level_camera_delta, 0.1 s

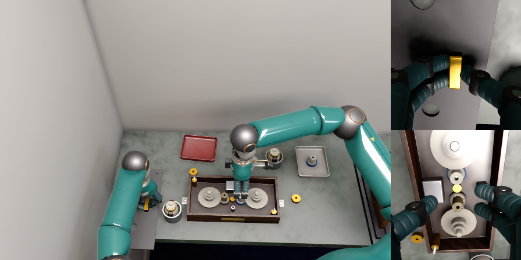R 86 1054 601, 0 100 0, -5 0 -100, 40, tips 0 -29 145, 12 28 146, -12 28 146. L -203 1142 588, -1 100 0, 100 1 -6, 7, tips 0 12 145, 12 -13 146, -12 -12 146. Base. Camera 1963, -3 79 61, 100 4 0

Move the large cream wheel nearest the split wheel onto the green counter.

R472504501500500500501t500499500i500500500m500500500 L500500500500500499493t500466478i500531483m500530484 B500500500
